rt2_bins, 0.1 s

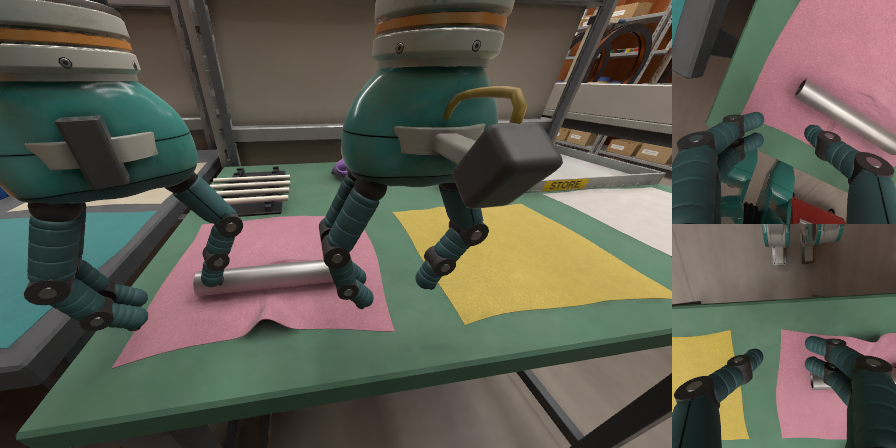R 336 -84 58, 0 0 -100, 1 100 0, 41, tips 0 -30 146, 12 29 147, -12 29 147. L 359 99 52, 0 0 -100, 46 -89 -1, 40, tips 0 29 145, 12 -28 147, -12 -28 146. Base. Head -9 31. Camera 197 -13 200, 84 -13 -52, -15 -99 0

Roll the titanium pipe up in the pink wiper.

0 128 131 125 128 128 128 171 128 128 128 128 128 128 128 128 128 126 130 126 128 128 115 173 128 128 128 128 128 128 128 128 128 128 128 128 128 128
